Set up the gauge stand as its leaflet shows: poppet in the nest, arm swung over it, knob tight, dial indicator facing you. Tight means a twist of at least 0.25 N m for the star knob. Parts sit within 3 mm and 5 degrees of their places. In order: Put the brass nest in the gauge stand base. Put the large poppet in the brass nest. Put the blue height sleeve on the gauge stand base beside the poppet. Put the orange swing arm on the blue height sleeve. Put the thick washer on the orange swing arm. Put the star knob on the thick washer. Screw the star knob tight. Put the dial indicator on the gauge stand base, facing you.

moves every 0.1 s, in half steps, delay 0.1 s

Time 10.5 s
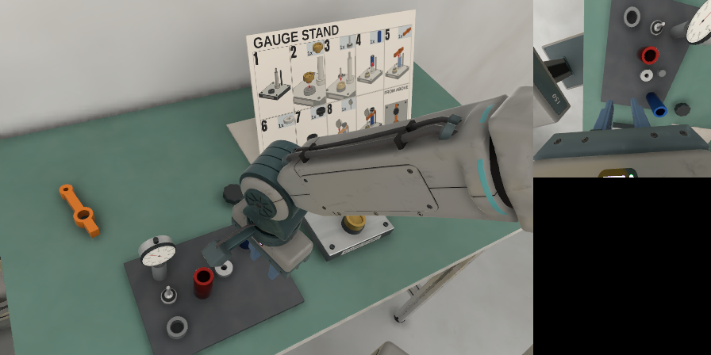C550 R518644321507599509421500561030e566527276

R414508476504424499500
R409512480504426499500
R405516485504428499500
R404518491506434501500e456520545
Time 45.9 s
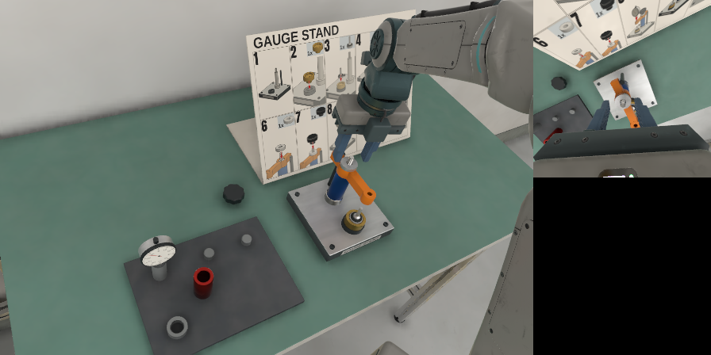C550 R558628373500600500598500519044e565532294

R436472497500458500500
R416512497500450500500
R409542497499442498500
R413554496500438500500
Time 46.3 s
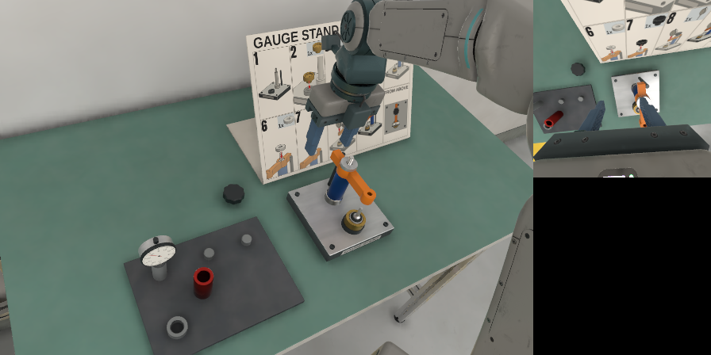C550 R541628372500600500585500553062e561533295

R418560496500438500500
R420564496500438500500
R423566496500438500500
R428568496500442500500
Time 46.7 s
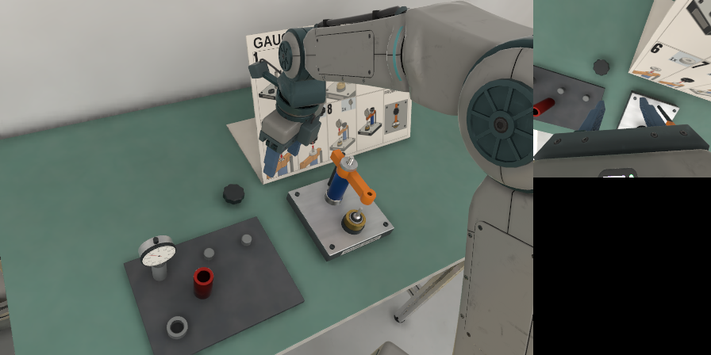C550 R524642371501600500552500586062e554538303

R432568498501448502500
R436566497501456502500
R452554498500468500500
R469540498500482500500
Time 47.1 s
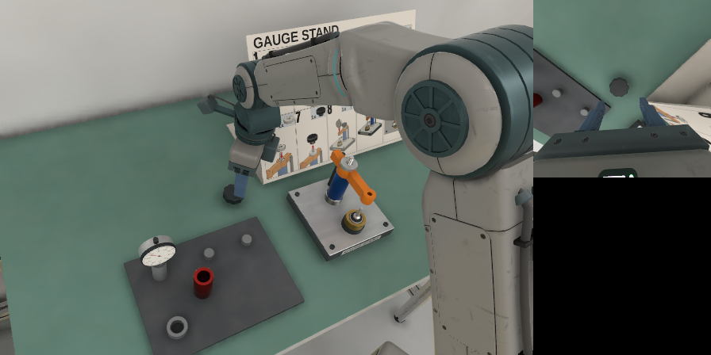C550 R511656371501600500521500598062e546545310

R484522499501492502500
hold
hold
hold
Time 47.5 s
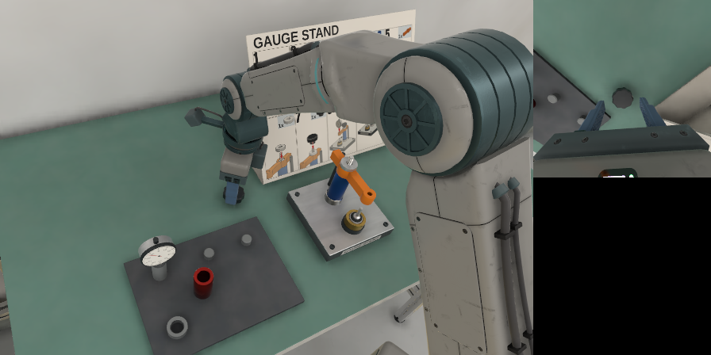C550 R509658371500600500517500599062e545546311

R498518501
R498536501
R498542501
R501532502
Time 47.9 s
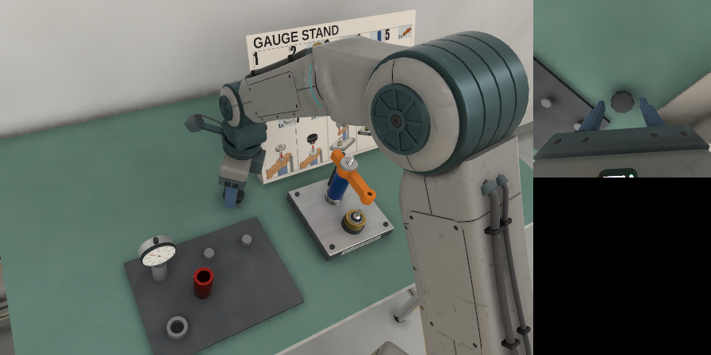C550 R509664371500600500517500598062e544549314

R500518500
R500506500
hold
R500500500500500500460
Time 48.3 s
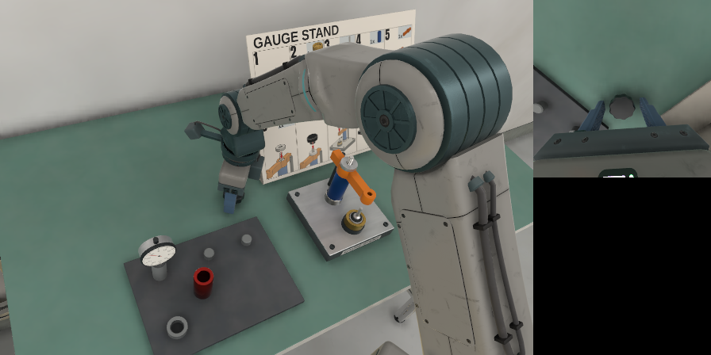C550 R509667371500600500517500598062e543550315

R500500500500500500460
R500500500500500500460
R500498500500500500490
R500498500500500500490
R500500500500500500490
hold
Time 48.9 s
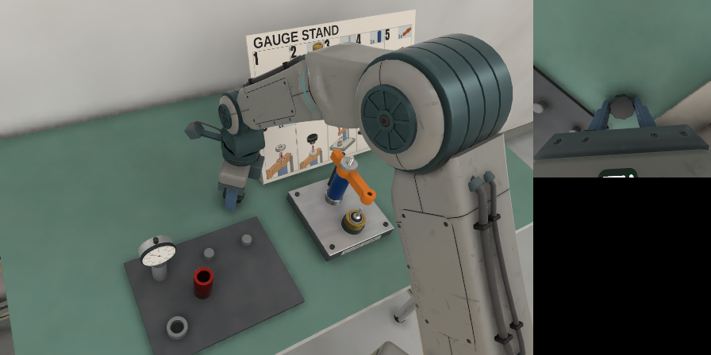C550 R509667371500600500517500598043e543550315

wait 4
R500476500500498500500
R504450499500494500500
R522426499500476500500
R540414501500456500500
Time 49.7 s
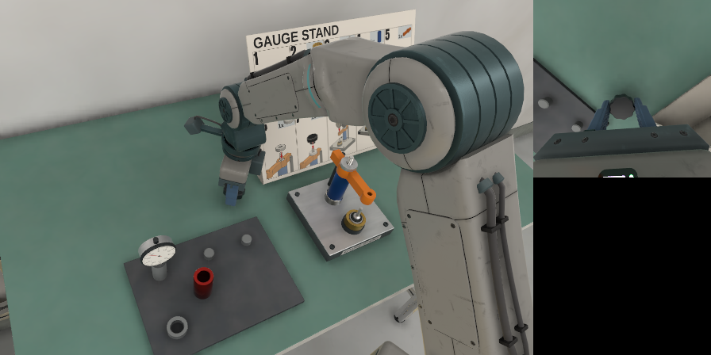C550 R509660371500600500513500599043e547545311

R557414503499440498500
R567420503499430498500
R571428503499426498500
R573434502500426500500
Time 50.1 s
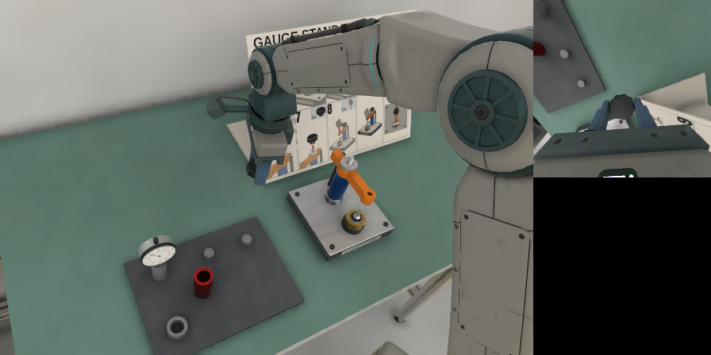C550 R522642372500600500467500594043e560537305

R576440502500426500500
R578444502500426500500
R583446502500426500500
R588450503500426500500
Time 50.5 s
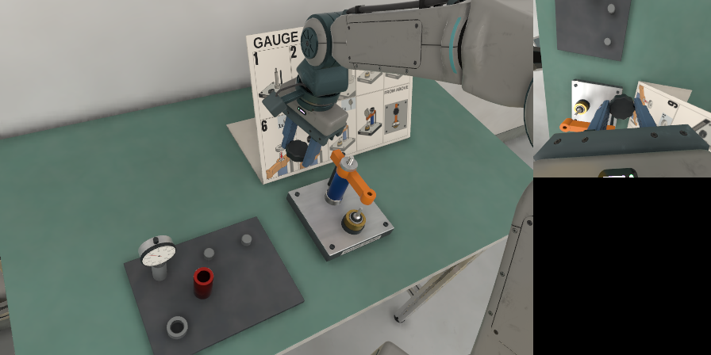C550 R536630372500600500426500568043e568534300

R591466503500432497500
R587484504500442497500
R561508503500460500500
R531524502500478500500
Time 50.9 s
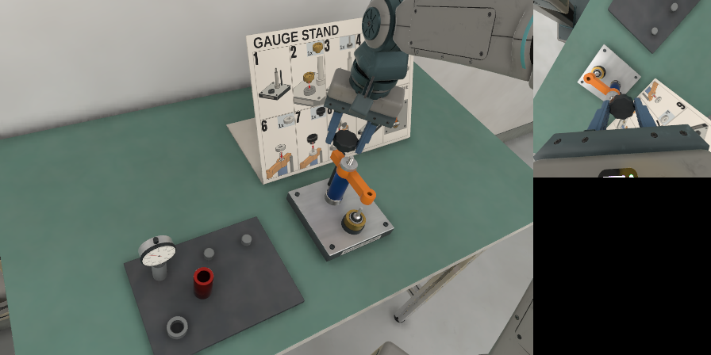C550 R557623373500600500402500521043e576531294

R510524500499490498500
R501512502
hold
R500500500
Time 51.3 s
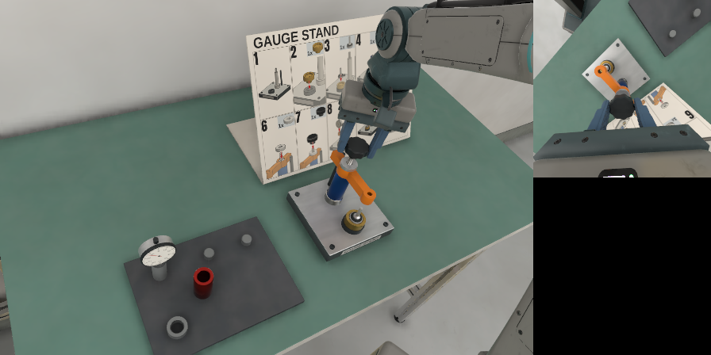C550 R559627373500600500401500514043e577531296

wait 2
R500502500
R498506501
R499508498
R499510498
